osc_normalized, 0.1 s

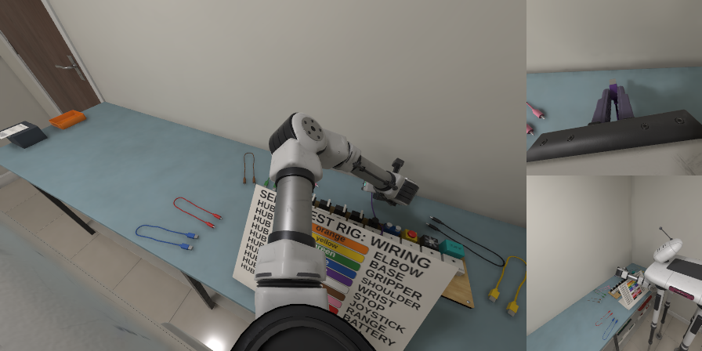R 898 -100 64, 72 17 -67, 23 -97 -1, 13. Base. Camera 243 36 643, 63 31 -71, 44 -90 0

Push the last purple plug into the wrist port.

[-0.070, 0.018, 0.089, -0.032, 0.174, -0.011, 1.00, 0.000, 0.000, 0.000]
